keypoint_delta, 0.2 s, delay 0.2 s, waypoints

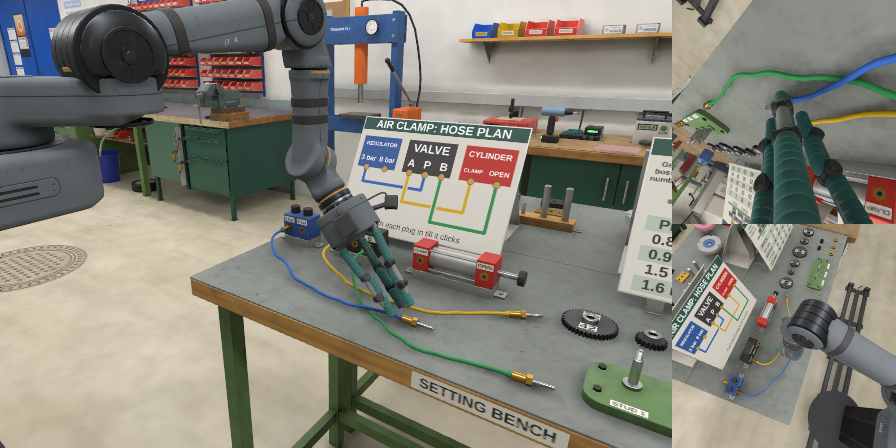R 109 397 701, 52 78 -35, -66 63 41, 26. Camera 1283, 0 34 94, 100 0 0

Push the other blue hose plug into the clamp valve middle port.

R503517494503500506502501504
